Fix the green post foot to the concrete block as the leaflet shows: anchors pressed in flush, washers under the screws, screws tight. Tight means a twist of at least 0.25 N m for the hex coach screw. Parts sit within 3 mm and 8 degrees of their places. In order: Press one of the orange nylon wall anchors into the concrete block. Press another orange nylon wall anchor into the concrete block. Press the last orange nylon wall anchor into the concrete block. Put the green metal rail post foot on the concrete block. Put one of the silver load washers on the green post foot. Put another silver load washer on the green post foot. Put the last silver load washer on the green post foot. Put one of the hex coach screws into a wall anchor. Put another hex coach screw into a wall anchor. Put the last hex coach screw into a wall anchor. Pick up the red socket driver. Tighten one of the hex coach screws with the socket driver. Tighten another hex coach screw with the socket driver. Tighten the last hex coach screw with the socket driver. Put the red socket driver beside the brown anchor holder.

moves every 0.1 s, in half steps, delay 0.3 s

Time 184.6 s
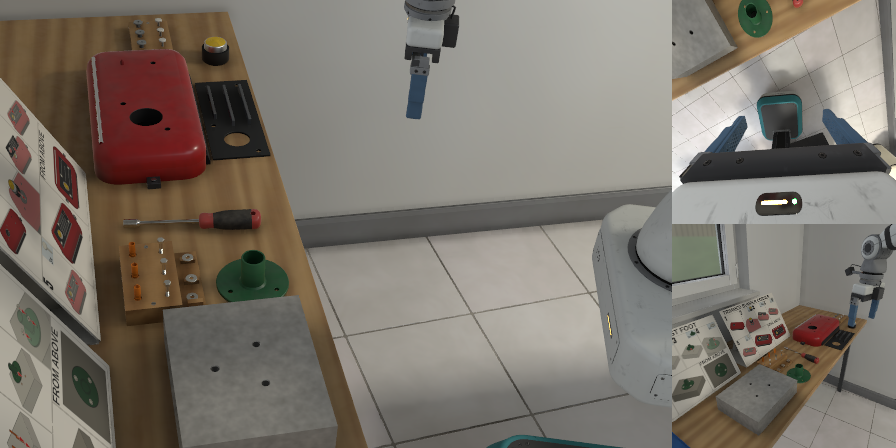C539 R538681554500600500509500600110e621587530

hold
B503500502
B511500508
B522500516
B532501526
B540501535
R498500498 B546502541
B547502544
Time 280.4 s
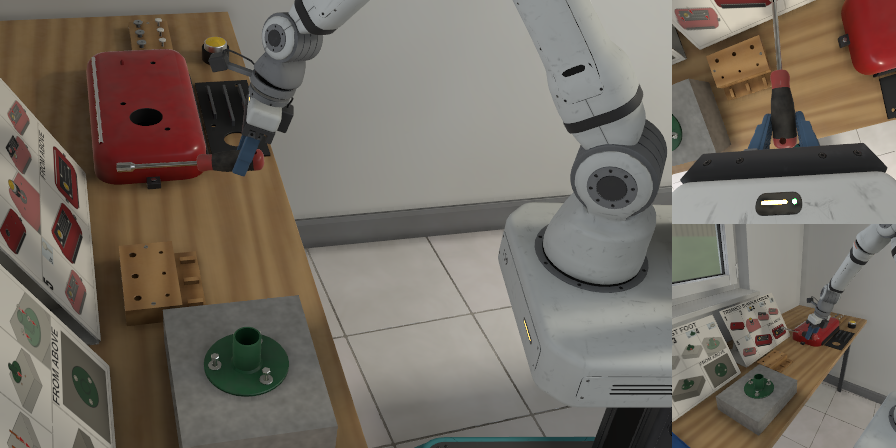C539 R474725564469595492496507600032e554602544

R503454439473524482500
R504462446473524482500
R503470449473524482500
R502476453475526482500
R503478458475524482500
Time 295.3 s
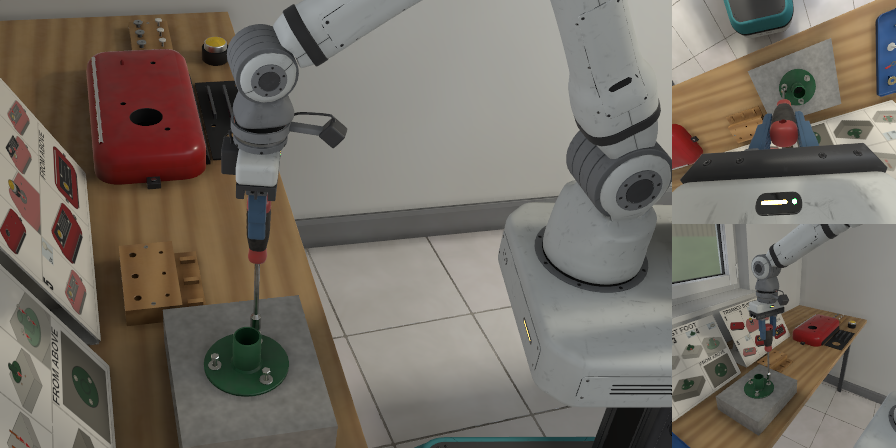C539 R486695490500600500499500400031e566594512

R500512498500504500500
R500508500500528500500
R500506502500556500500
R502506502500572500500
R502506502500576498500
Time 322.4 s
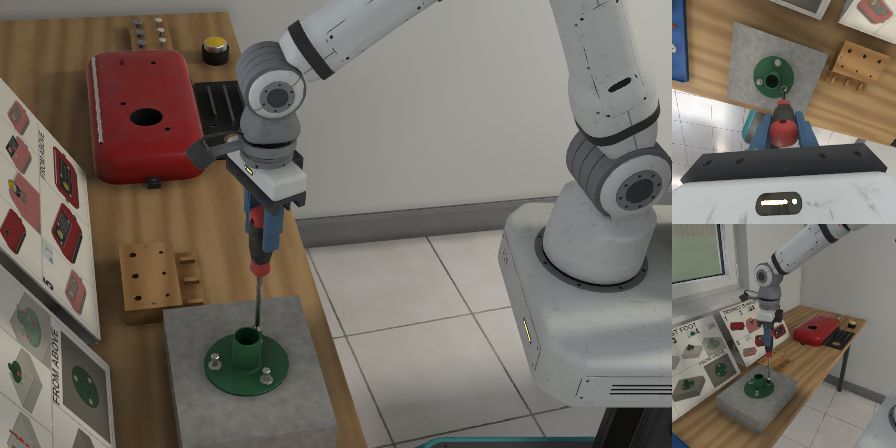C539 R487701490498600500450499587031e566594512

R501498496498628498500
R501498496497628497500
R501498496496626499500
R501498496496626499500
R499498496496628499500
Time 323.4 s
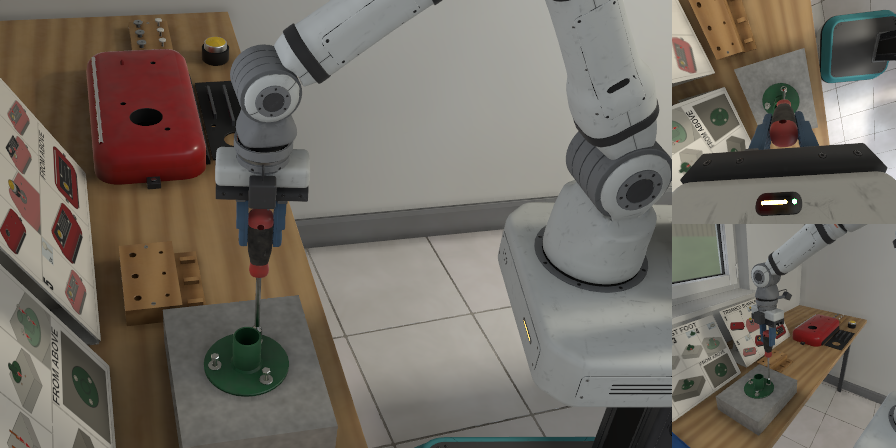C539 R487701490499600501600501497031e565595511

R497498497498580502500
R497498497497536503500
hold
R497498497497506503500
hold
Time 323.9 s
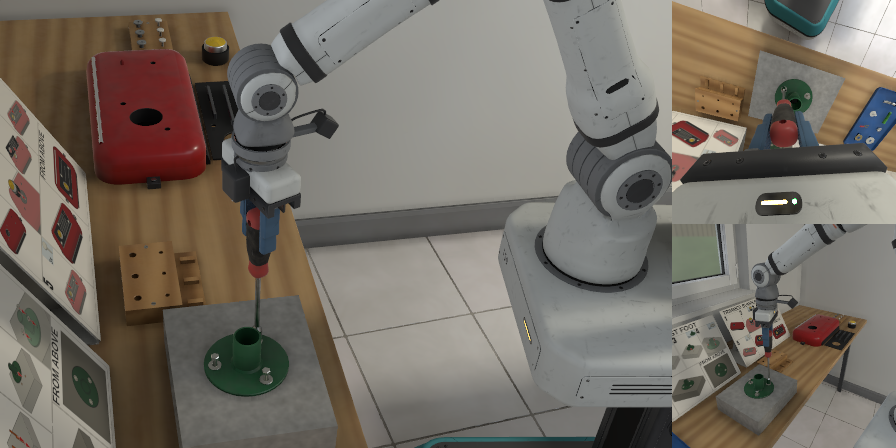C539 R486701490500600501556501417031e564595511

hold
R497498497500488502500
R498496498500476500500
R498486498500478500500
R500476500498482500500
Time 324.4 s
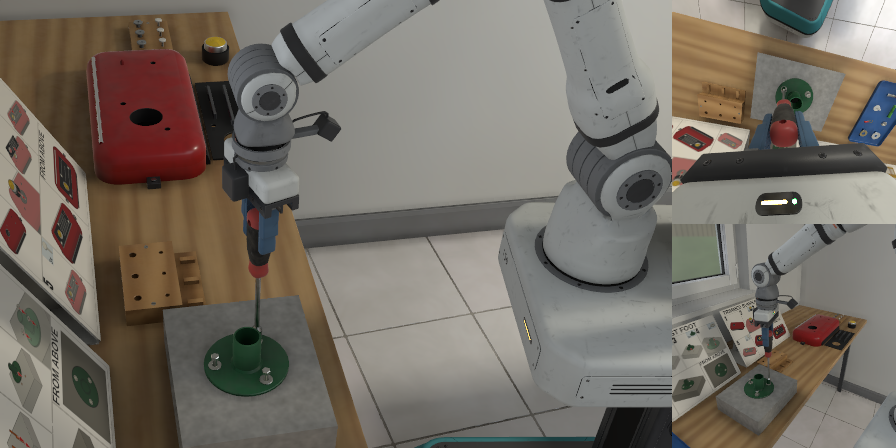C539 R486701490500600501553501415031e564595511

R502480498498448502500
R502492498500406502500
R502498498502380500500
R502498498502376498500
R504498501500374500500
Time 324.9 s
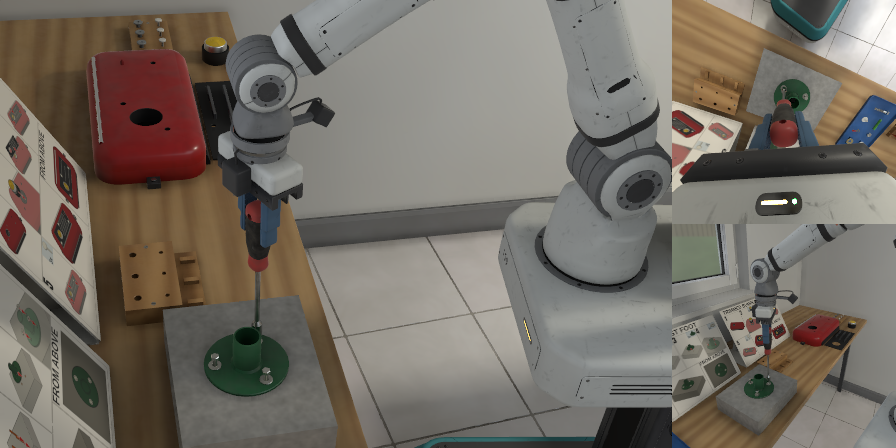C539 R486698490500600501572500430031e565594512

R506500501500374500500
R506500501500374500500
R502498500502374500500
R502498502502374500500
R501498504500374500500
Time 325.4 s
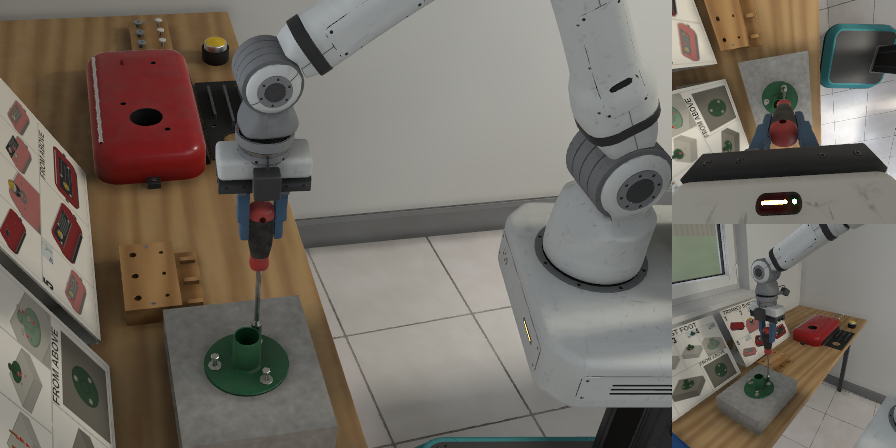C539 R487698490499600501596501529031e567594512

R501500504500374500500
R501500504500374500500
R502500502502374500500
R500498502500374500500
R499498504500374500500
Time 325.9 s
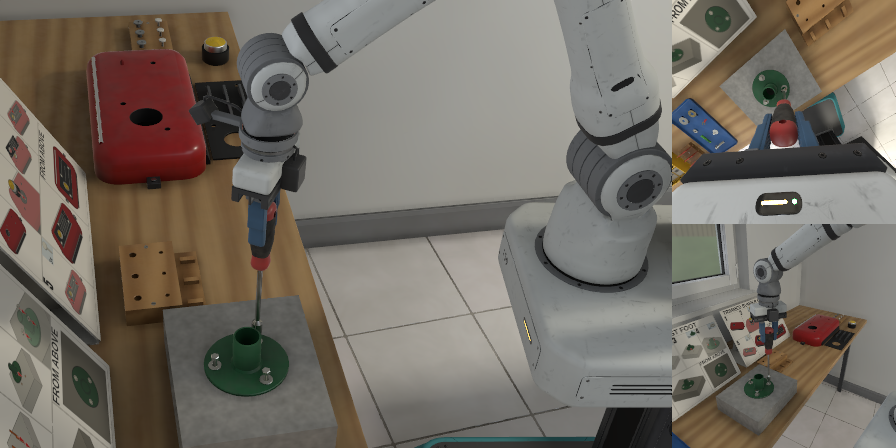C539 R487698490497600500518500598031e568593512

R497498503500374500500
R498500502502374502500
R498500502502374502500
R498500502500374500500
R496498501500374500500
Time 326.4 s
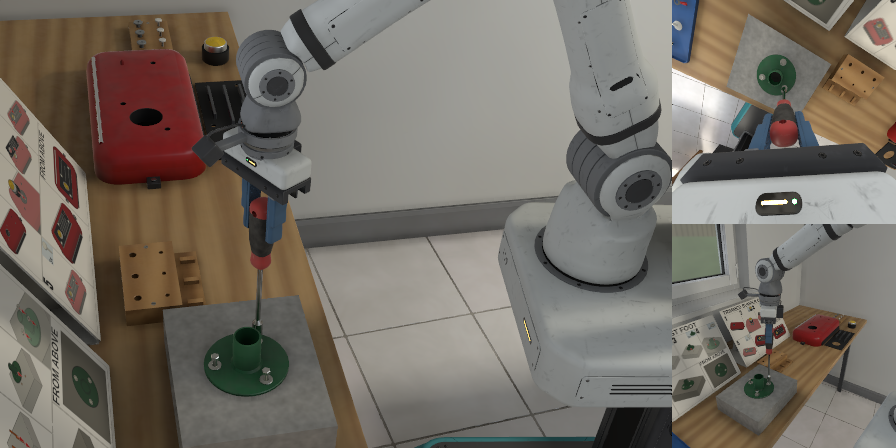C539 R487698491498600498420500561031e567593513

R496498499500374500500
R498498498502374502500
R498500498500374500500
R498504498500382500500
R498512498500424500500
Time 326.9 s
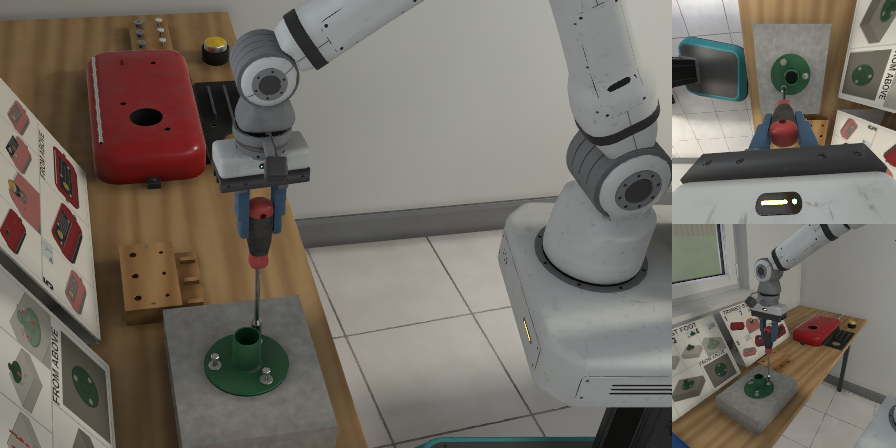C539 R486698491500600498410499457031e566594513

R500516498
R500512500500506500500
R500504500498526500500
R502500502498566500500
R503498503498602502500
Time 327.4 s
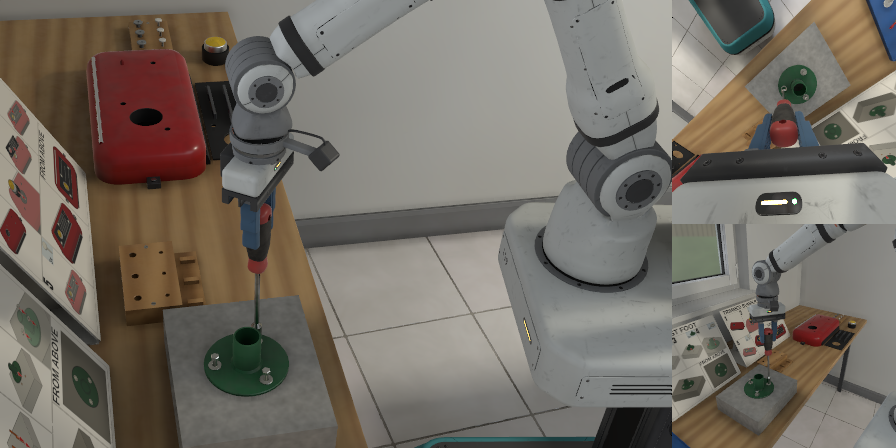C539 R486700490501600500466500406031e564595512

R504500501500624500500
R502500500498630500500
R502500500498632500500
R504500501498632500500
R504500501498632500500
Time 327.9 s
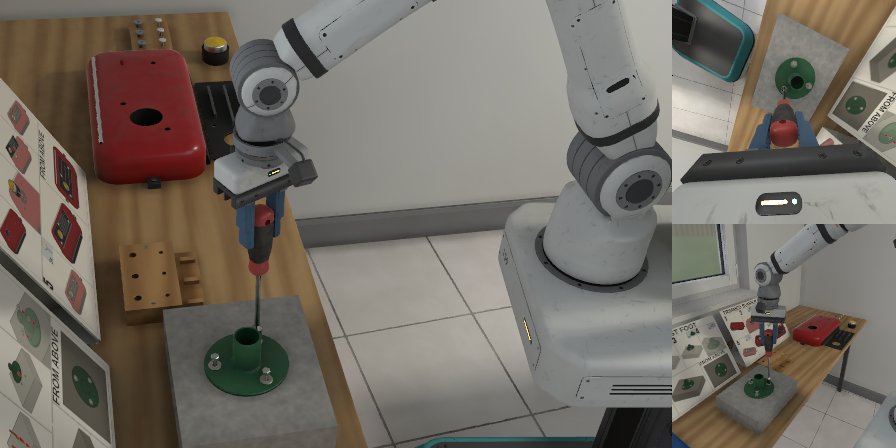C539 R487701491500600499425499434031e565595512

R504500501498632500500
R504500499498632500500
R502500498500632498500
R502500498498632498500
R502500498498634498500
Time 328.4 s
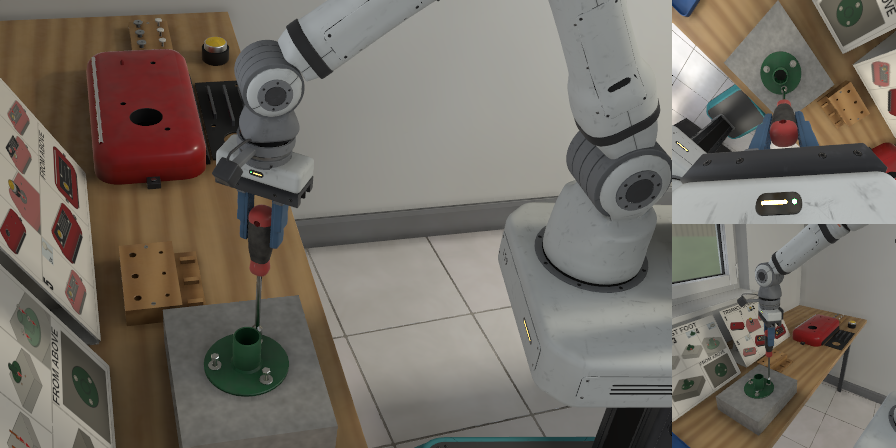C539 R487701491498600499411499546031e566594512

R503500497498634498500
R503500497498632498500
R501500496498632498500
R501500496497632497500
R499500496497628497500
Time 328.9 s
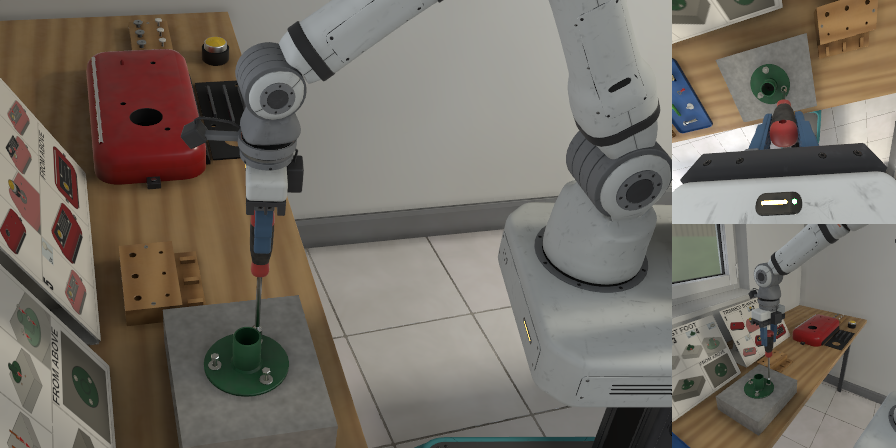C539 R487701490498600500502500600031e566594512

R499500496496628499500
R499500496496628499500
R499500496496628499500
R497500497496628501500
R497500497496626501500
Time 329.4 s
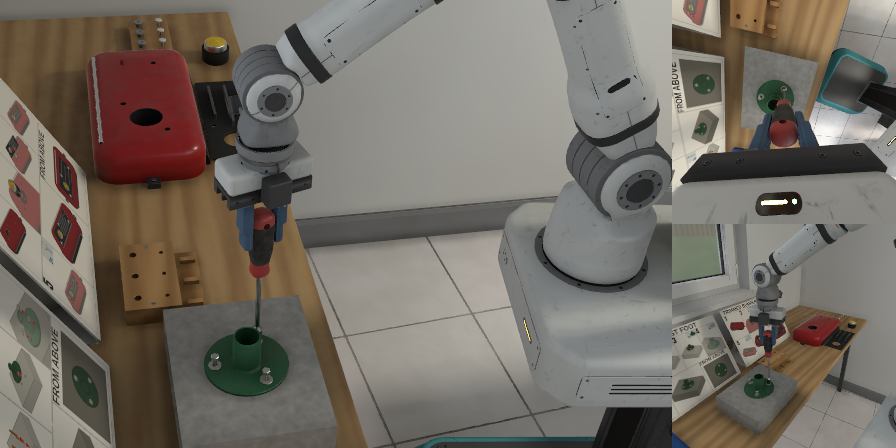C539 R487701490499600501591500541031e565595511

R496500499496626501500
R496498499496620501500
R496498499496580501500
hold
R497498497497506503500
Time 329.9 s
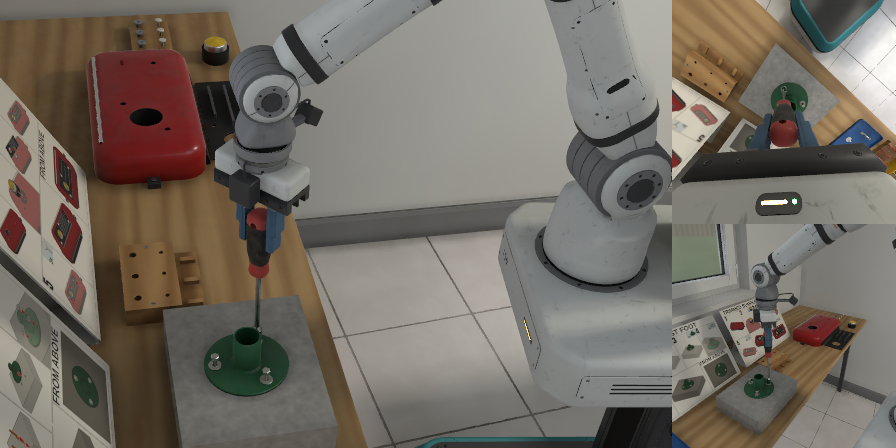C539 R487701490500600501578501438031e564595511

hold
hold
hold
R498498500498486502500
R500496500498476502500
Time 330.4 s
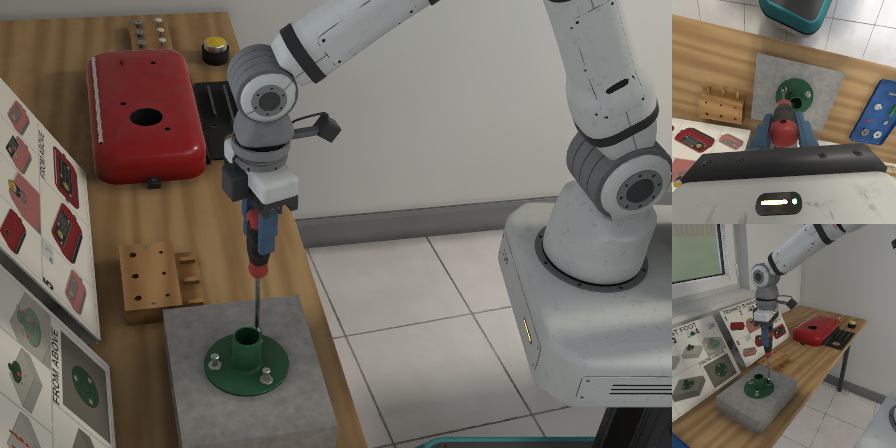C539 R486701490500600501551501414031e564595511

R502488500498478502500
R502478500500482502500
R500482498500450500500
R500492498500406500500
R502500498500380500500
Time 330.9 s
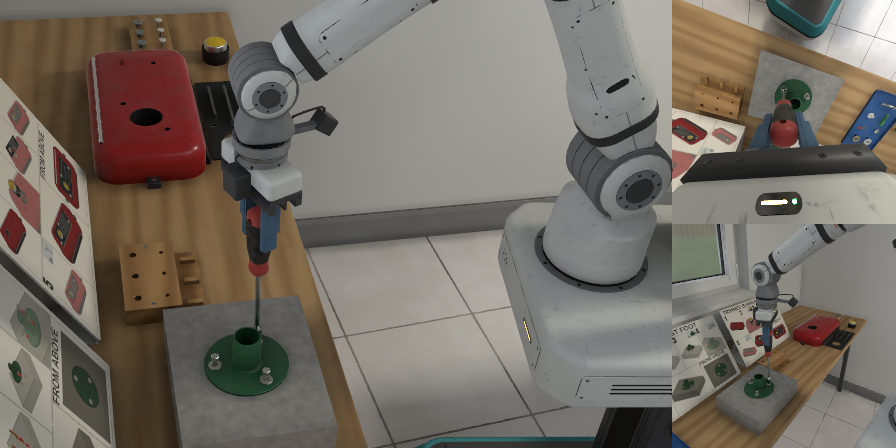C539 R487700490500600501561500421031e565595512

R502500500500376500500
R502498500500374500500
R502498500502374500500
R502498500502374500500
R502498500500374500500
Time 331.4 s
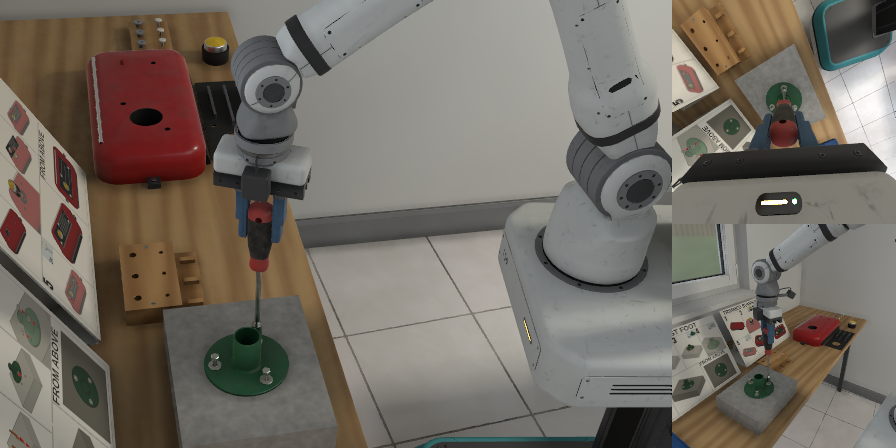C539 R487698490499600501600501495031e566594512

R502500502500374500500
R502500502500374500500
R502498502500374500500
R500498502500374500500
R500500502500376500500
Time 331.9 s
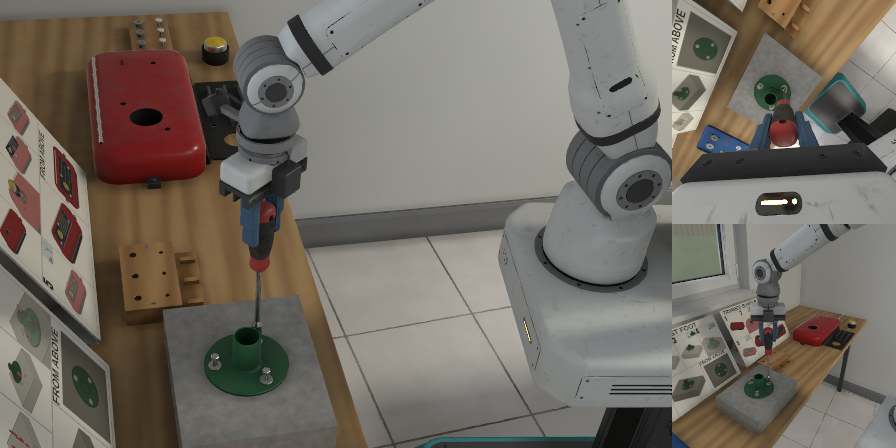C539 R487699490498600500550500587031e567594512

R500500502502374500500
R500498502502374500500
R500498502500374502500
R500498500500374500500
R500498500500374500500
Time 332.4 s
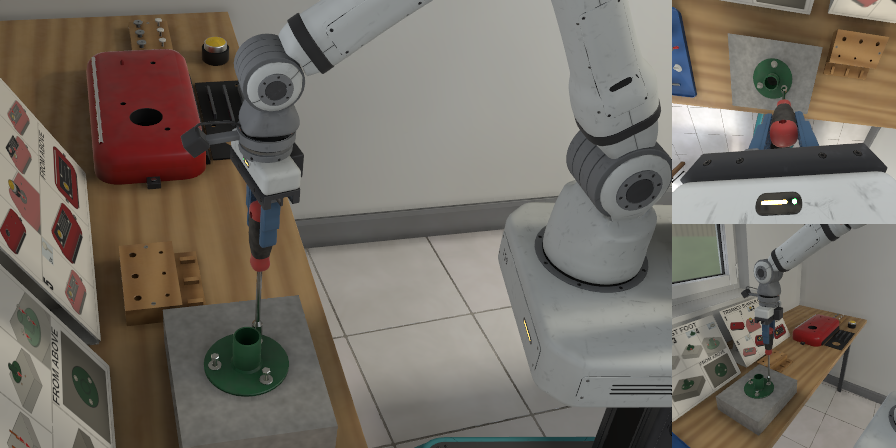C539 R487699491499600500446499584031e567594512

R498500500502374500500
R498500502500374502500
R498498500500374502500
R498498500500374500500
R498502498502374500500
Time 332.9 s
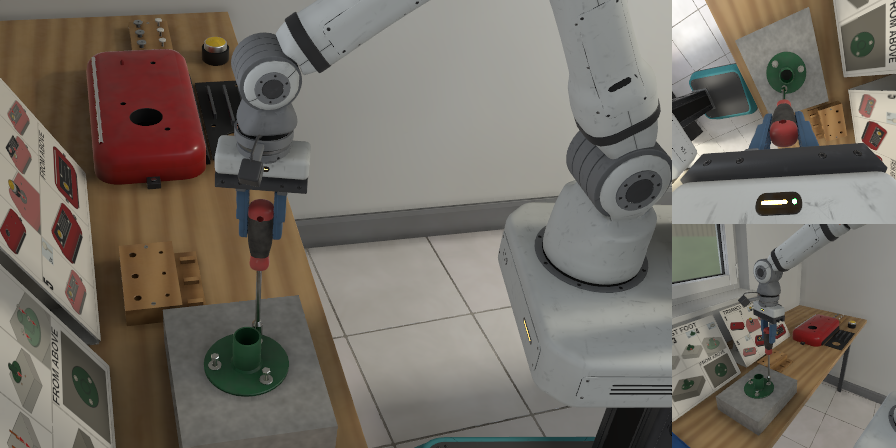C539 R487699491499600499400499490031e566594512

R500506498500382500500
R502510500500422500500
R500514500500470500500
R500512500500506500500
R500506500500528500500
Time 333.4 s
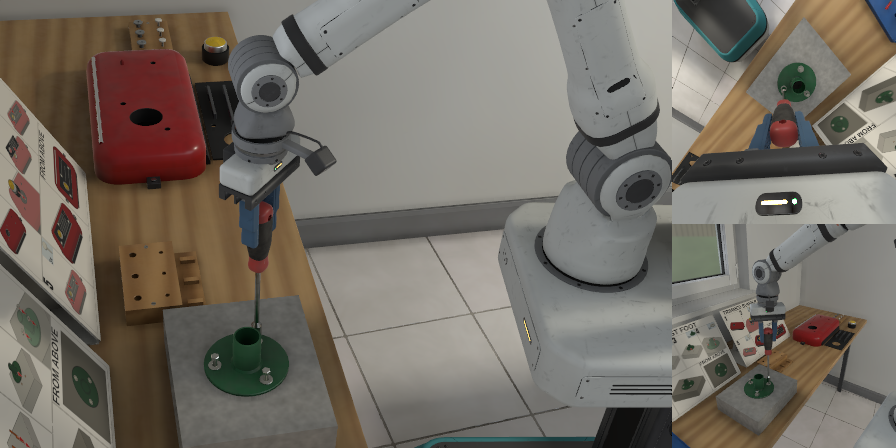C539 R486699490500600500459500409031e565594512

R502500500498562500500
R502498502498596500500
R502498500498614500500
R502498500498620500500
R502498500500620500500
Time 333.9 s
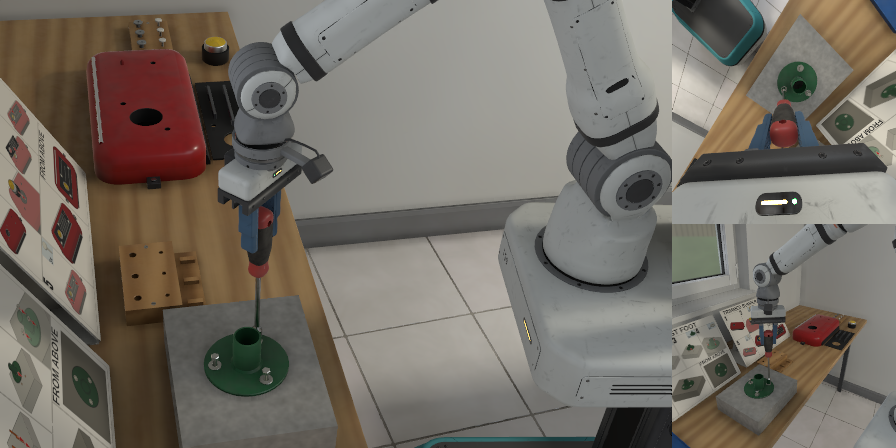C539 R486701491500600500446500416031e564595512

R502498500498620500500
R502498498498620500500
R502498498498620500500
R500498498500620500500
R500498498498620500500
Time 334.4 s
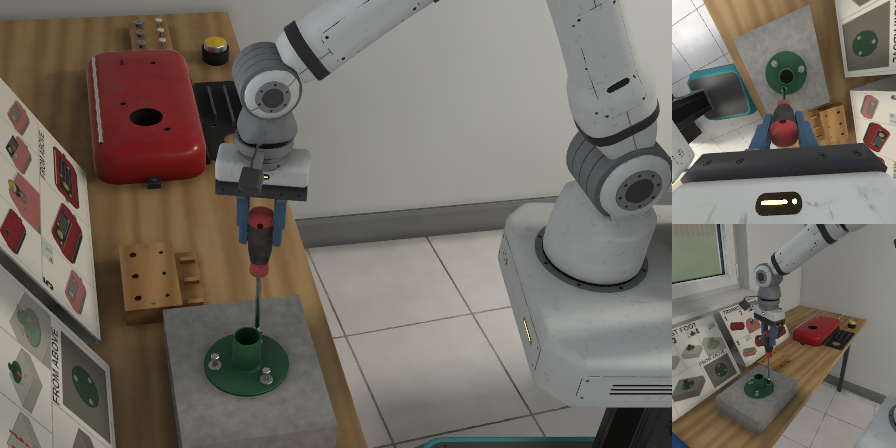C539 R487701491499600499401499512031e565595512

R500498498498622500500
R502500498498614500500
R500500498498574500500
R500500500498530500500
R500500500498506500500
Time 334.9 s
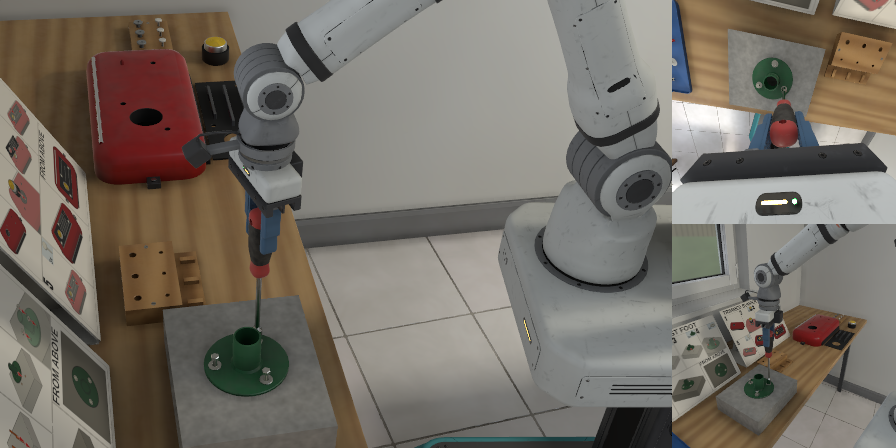C539 R487701490498600500460499592031e565594512

hold
hold
R500500498498536500500
R500500498498572500500
R500500498498592500500
R500500498498588500500
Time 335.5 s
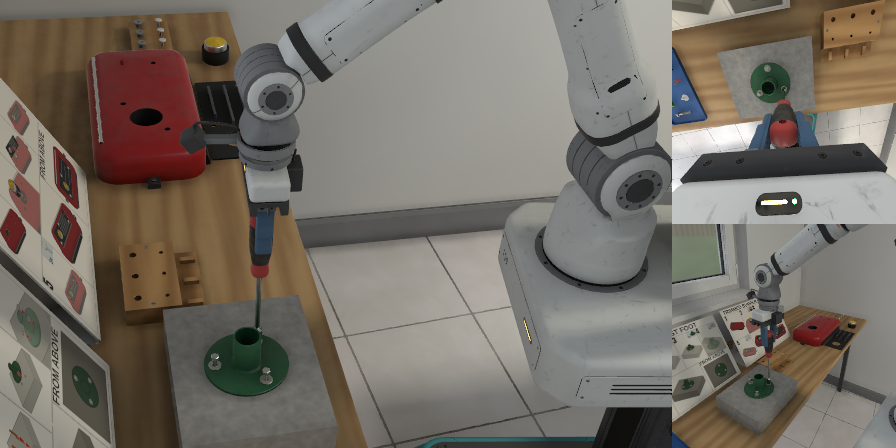C539 R487701490498600500482500598031e565594512

R500500498498558500500
hold
hold
R500500500498502500500
hold
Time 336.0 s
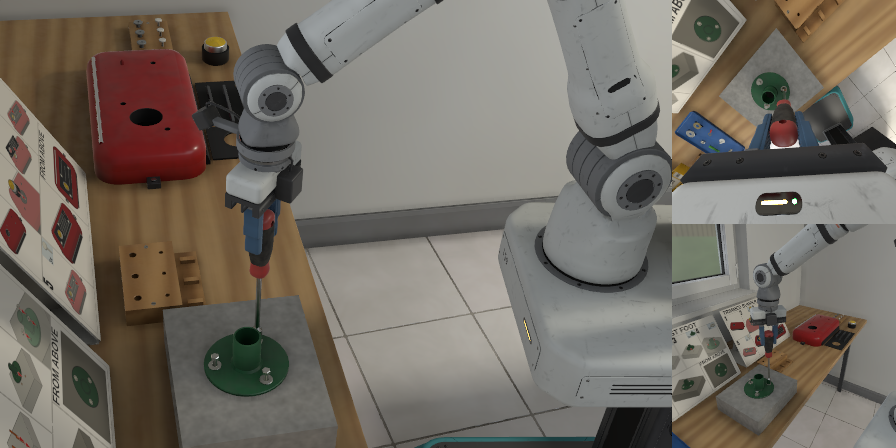C539 R487701490498600501541500591031e565594512

hold
R500500498500536500500
R500500498500572500500
R500500498498592500500
R500500500498590500500
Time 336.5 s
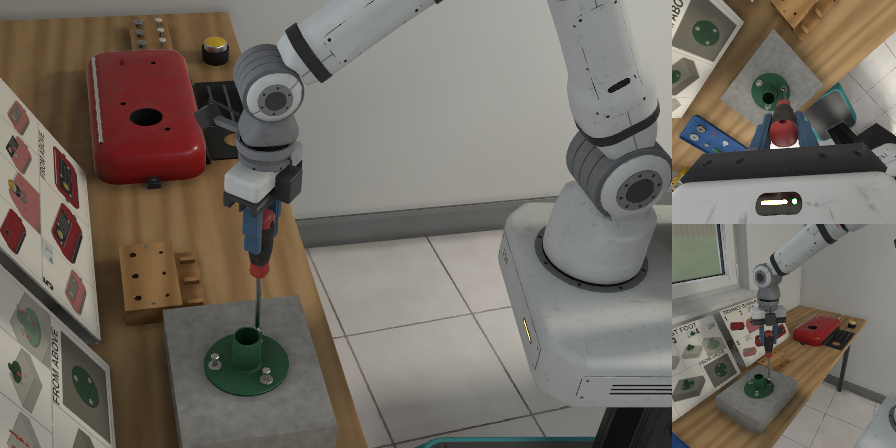C539 R487701490499600500545500589031e565595512

R500500498498562500500
hold
hold
R500498498500510500500
hold
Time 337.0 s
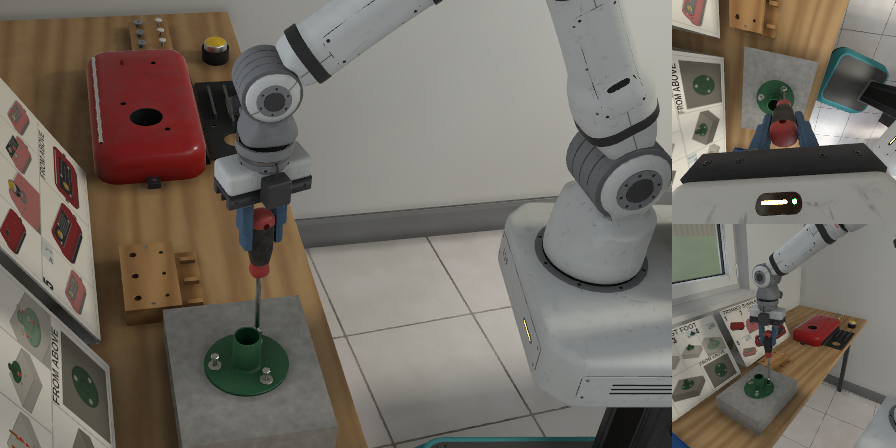C539 R487701490499600501587500549031e565595511

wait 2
R500498500500496500500
R500494500500488500500
R502474500500486500500
R502452500500486502500
R506458499500456502500
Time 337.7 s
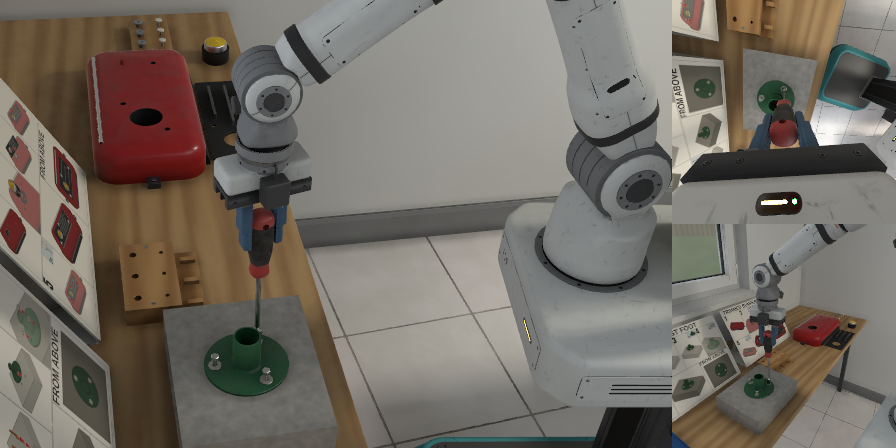C539 R487701490499600501588500547031e565595511

R511480496500418500500
R518498492502394500500
R523498487502388500500
R529496480502384500500
R526498473500384500500
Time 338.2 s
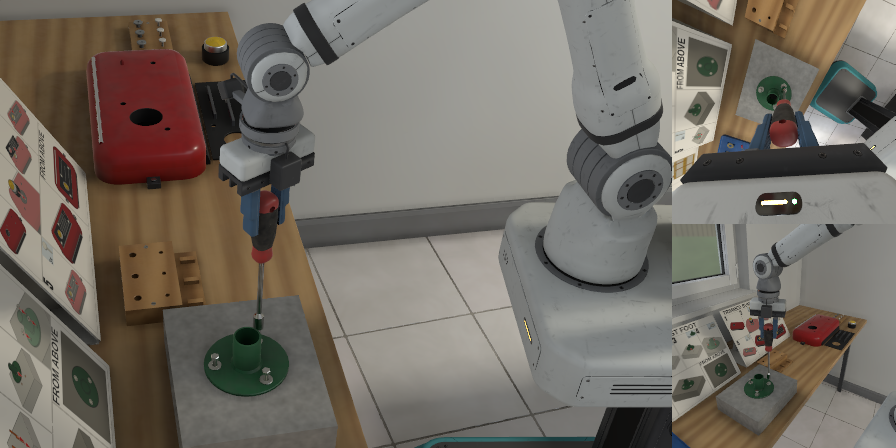C539 R488695490498600501568501574031e569593512

R518500465500382500500
R512500462500382500500
R505500460502382500500
R496500460500382500500
R487498464500384500500
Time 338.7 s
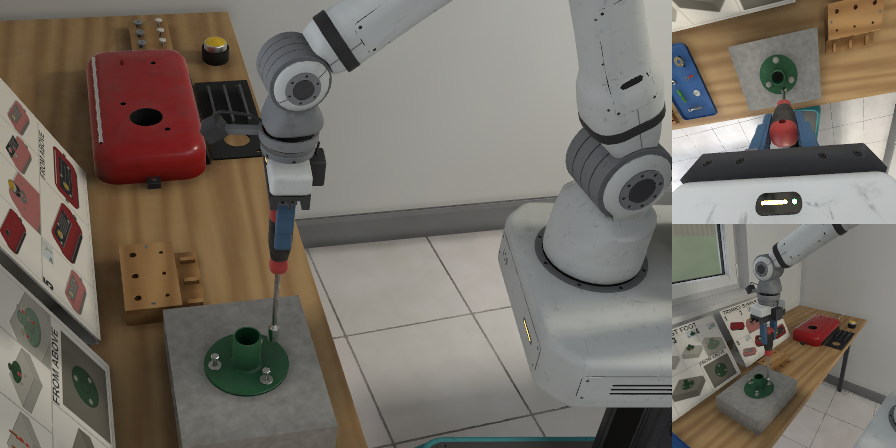C539 R494694484498600500475500597031e573591512

R484498472500386500500
R486500481502390500500
R490498490500390500500
R493498494500390500500
R496498499500392502500
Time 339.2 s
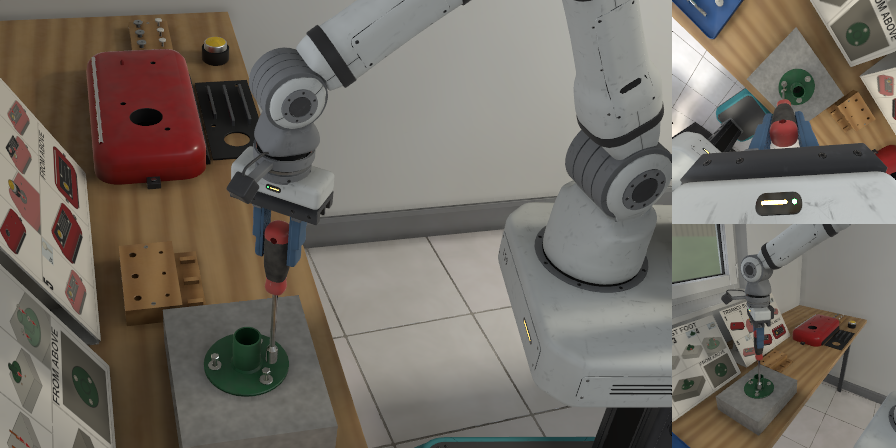C539 R493694475499600499404499529031e570593508

R498500500502392502500
R500498500502392500500
R500498498500392500500
R498500498500392500500
R500502498500392500500
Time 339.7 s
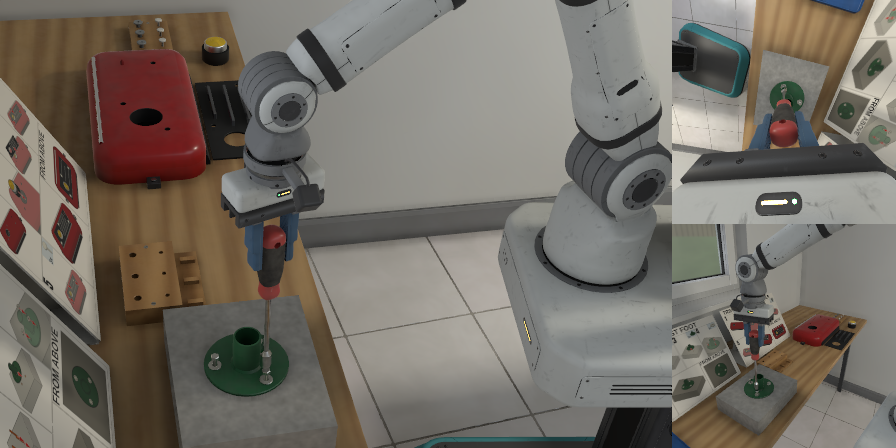C539 R491694473499600499421499439031e568594507

R500506498500398500500
R500506498500434500500
R500502500500472500500
hold
hold
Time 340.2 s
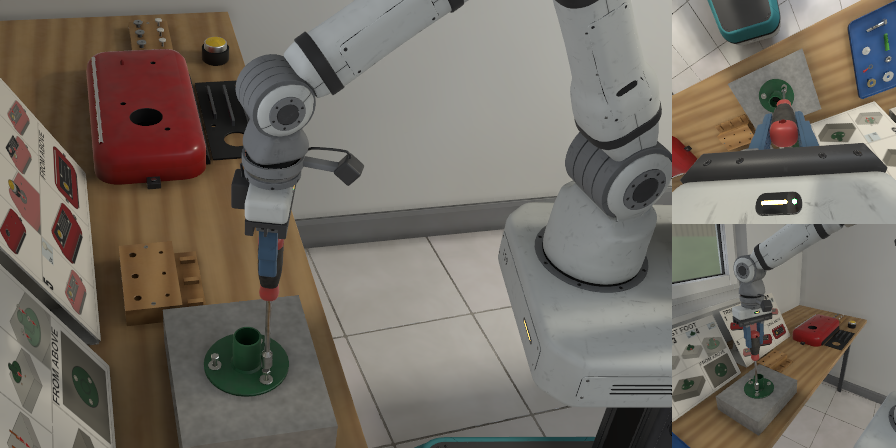C539 R491695473500600500493500400031e567594506

hold
R500506500500500500500
R502514498500504500500
R502512500500528500500
R502506500500554500500
R500504502500570500500
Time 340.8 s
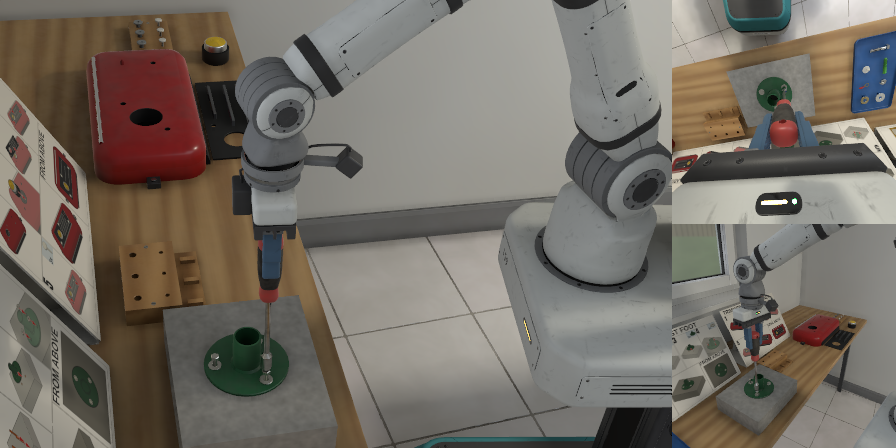C539 R491696473500600500514500401031e567595506

R500504500500574500500
R500504502500576500500
R502500502500574500500
R502500502500578500500
R502500502500580500500
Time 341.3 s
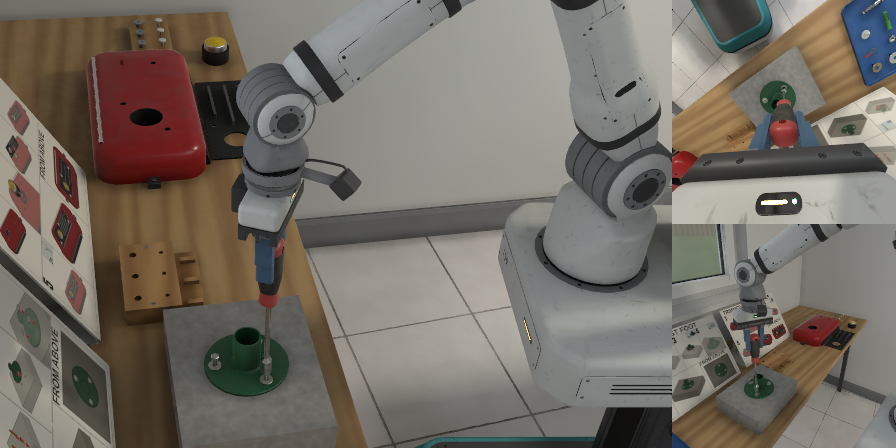C539 R491698473500600500471500404031e567595506

R502500502500580500500
R502500502500572500500
R500502500500536500500
R500504500500500500500
R500504500500488500500
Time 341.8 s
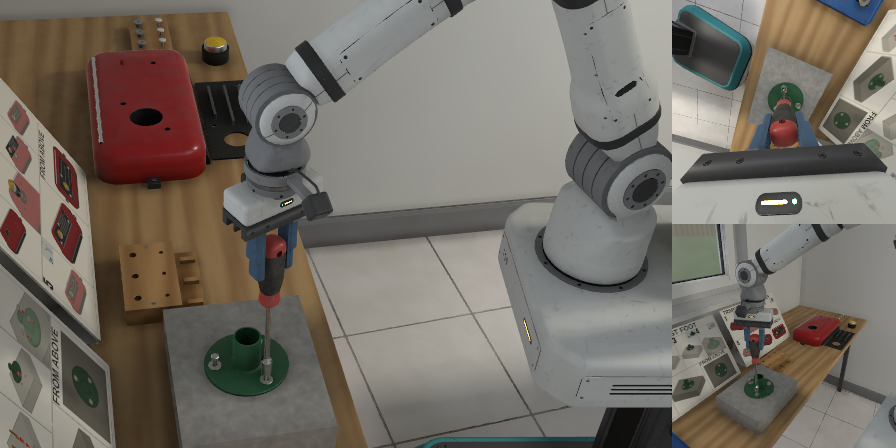C539 R491698473500600499420499440031e567595506

hold
hold
hold
R500498500500544500500
R502500500500590500500
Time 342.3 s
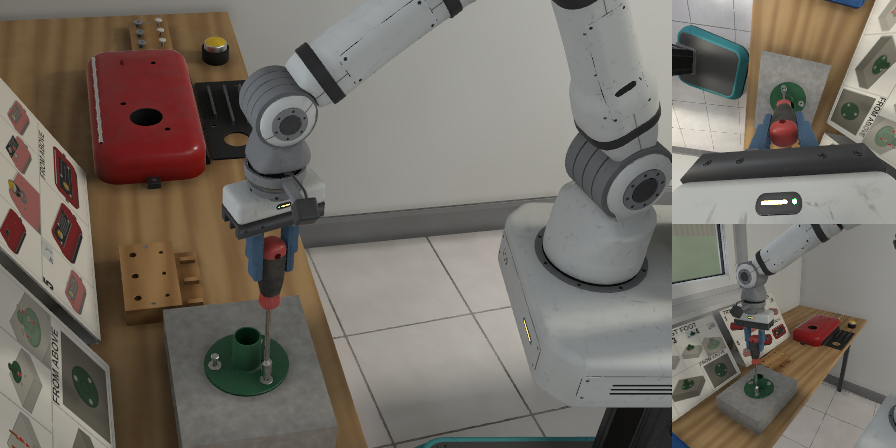C539 R491699473499600499414499449031e567595506

R502500500500618500500
R502500500500624500500
R502500500498624500500
R502500500500624500500
R502500500500626500500
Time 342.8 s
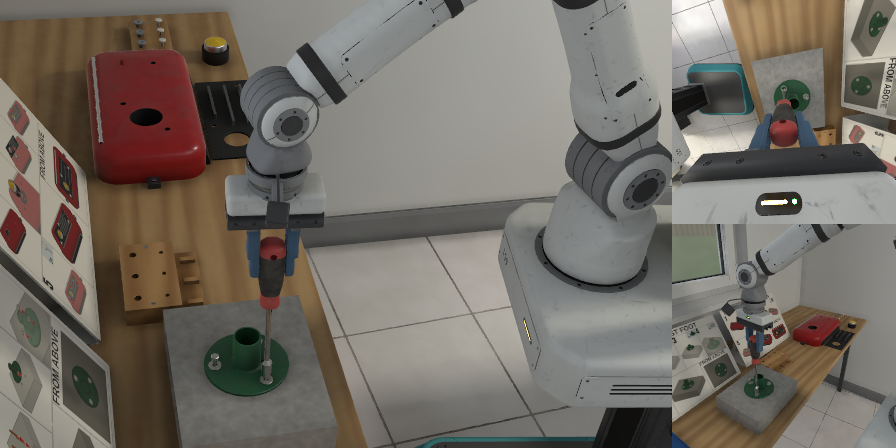C539 R491699473499600499400499494031e567595506

R502500500500626500500
R502500500500624502500
R502500498500624502500
R502500498500624500500
R500500498500624500500
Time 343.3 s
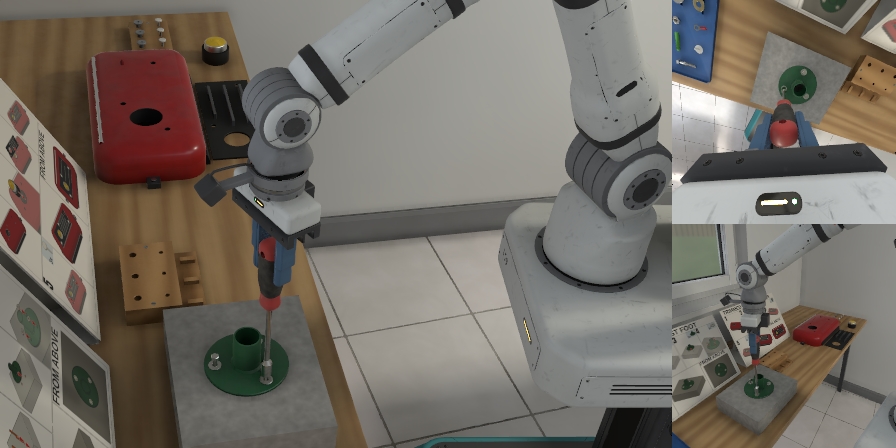C539 R492699473498600500444499583031e567594506

R500500500500624500500
R500500500500626500500
R500500500500626500500
R500500500500624500500
R500500500500624500500
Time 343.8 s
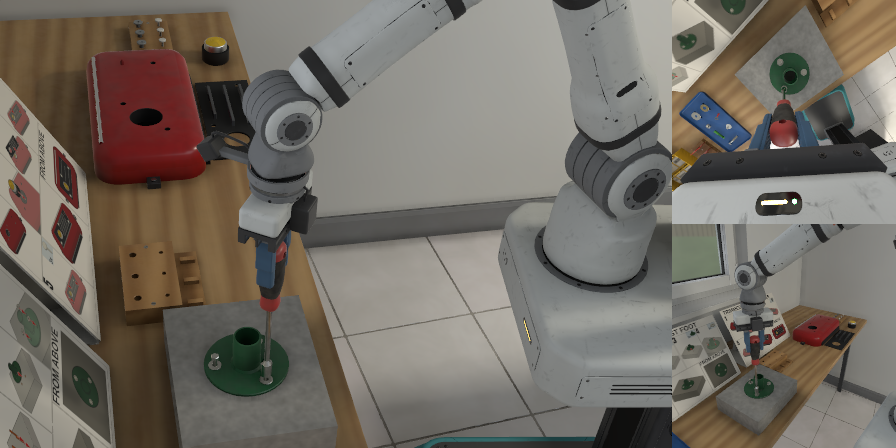C539 R492699472498600501543500590031e567595505

R500500500500624500500
R500500500500624500500
R500500500500624500500
R498500500500626500500
R498500500500618500500
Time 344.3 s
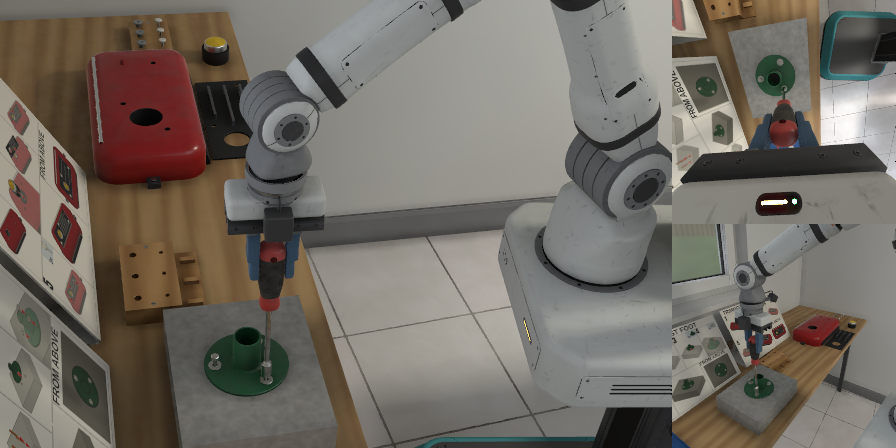C539 R491699472499600501600501509031e567595505

R500500500500578500500
R500500500500536500500
hold
hold
R500500500500488500500
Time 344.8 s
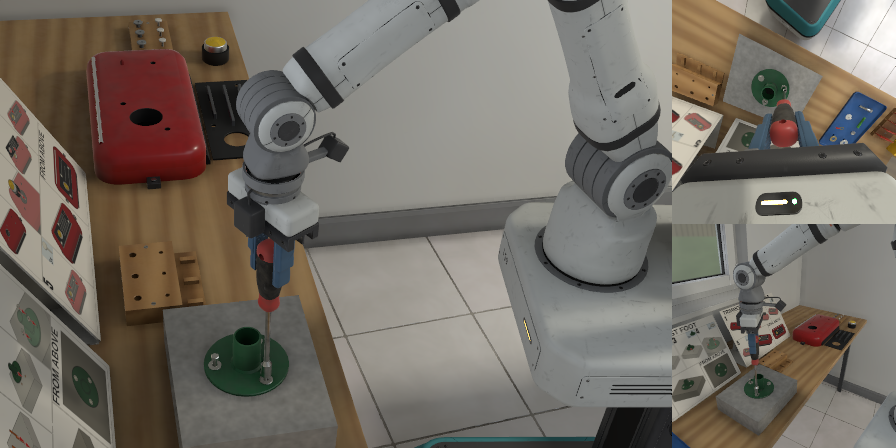C539 R491699472500600501567501426031e566595505

R500498500500476500500
R500486500500478500500
R500476500500482500500
R502478500500450500500
R502492500500406500500
